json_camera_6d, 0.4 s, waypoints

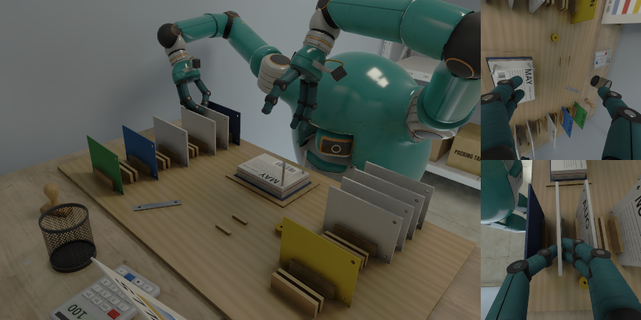R -117 -151 1120, 39 92 4, -71 32 -63, 0, tips 0 -10 145, 12 7 146, -12 7 146. L 93 -91 785, -41 91 10, -57 -17 -80, 116, tips 0 67 145, 12 -66 147, -12 -66 146. Base. Camera 512, 2 -88 -48
{"right": {"position": [-0.117, -0.151, 1.120], "rotation": [0.591, -0.221, -0.776, -0.706, 0.324, -0.630], "gripper": 0.000, "thumb": [0.000, -0.010, 0.145], "index": [0.012, 0.007, 0.146], "middle": [-0.012, 0.007, 0.146]}, "left": {"position": [0.093, -0.091, 0.785], "rotation": [0.708, 0.385, -0.592, -0.573, -0.175, -0.800], "gripper": 0.116, "thumb": [0.000, 0.067, 0.145], "index": [0.012, -0.066, 0.147], "middle": [-0.012, -0.066, 0.146]}, "base": [0.000, 0.000, 0.000]}

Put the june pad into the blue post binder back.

{"right": {"position": [-0.107, -0.183, 1.092], "rotation": [0.591, -0.222, -0.776, -0.706, 0.324, -0.630], "gripper": 0.000, "thumb": [0.000, 0.013, 0.132], "index": [0.012, -0.011, 0.137], "middle": [-0.012, -0.011, 0.137]}, "left": {"position": [0.062, -0.110, 0.815], "rotation": [0.706, 0.357, -0.612, -0.477, -0.399, -0.783], "gripper": 0.115, "thumb": [0.000, 0.066, 0.146], "index": [0.012, -0.066, 0.146], "middle": [-0.012, -0.066, 0.147]}, "base": [0.000, 0.000, 0.000]}
